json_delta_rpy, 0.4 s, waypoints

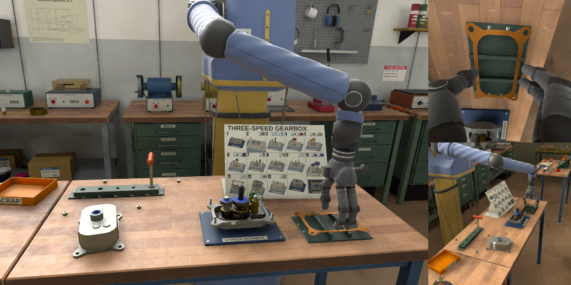R 822 154 58, 0 -1 -100, 100 7 0, 88, tips 0 -56 176, 15 55 178, -15 55 178. Base. Camera 1659 -273 552, -95 6 -31, 6 100 2

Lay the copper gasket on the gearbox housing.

{"arm": {"position": {"x": -4.6, "y": -2.6, "z": -10.3}, "rotation": {"roll": -0.1, "pitch": 0.0, "yaw": 0.0}, "thumb": {"thumb_x": 0.0, "thumb_y": -0.1, "thumb_z": -0.2}, "index": {"index_x": 0.0, "index_y": -0.1, "index_z": -0.3}, "middle": {"middle_x": 0.0, "middle_y": 0.3, "middle_z": 0.0}}, "base": {"forward": 0.0, "left": -0.1, "turn_left": 0.0}}
